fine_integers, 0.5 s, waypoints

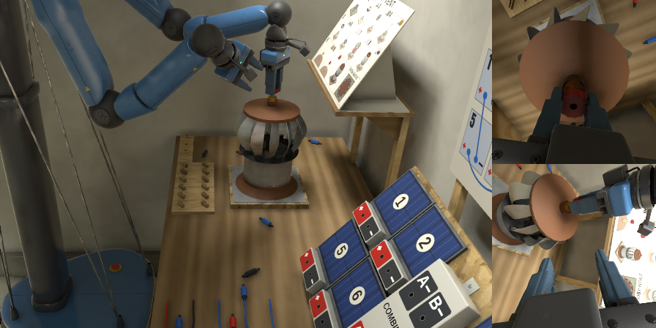R 566 -160 448, 52 62 -59, 48 36 80, 52. L 648 -1 355, 0 0 -100, 57 82 0, 30. Base. Camera 451 -1423 893, 8 87 -49, 100 -6 4
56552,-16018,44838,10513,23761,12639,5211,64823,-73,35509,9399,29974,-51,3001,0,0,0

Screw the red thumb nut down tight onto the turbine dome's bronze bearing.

56528,-15985,44832,10512,23760,12641,5211,64852,-82,34971,9395,29967,-46,0,-9,-3,1
